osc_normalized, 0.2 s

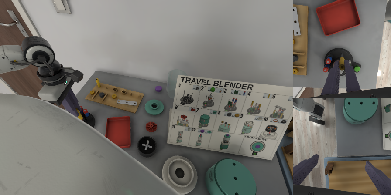R 371 -319 963, 0 0 -100, 98 18 0, 128. L 230 460 906, -1 0 -100, -85 -52 1, 14. Base. Head 36 49. Camera 133 46 1359, 53 39 -75, 59 -81 0

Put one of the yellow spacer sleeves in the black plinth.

[0.000, 0.000, 0.000, 0.000, 0.000, 0.000, -1.00, 0.000, -0.001, -0.137, 0.000, 0.000, 0.000, 1.00, 0.000, 0.000, 0.000, 0.000, 0.000]
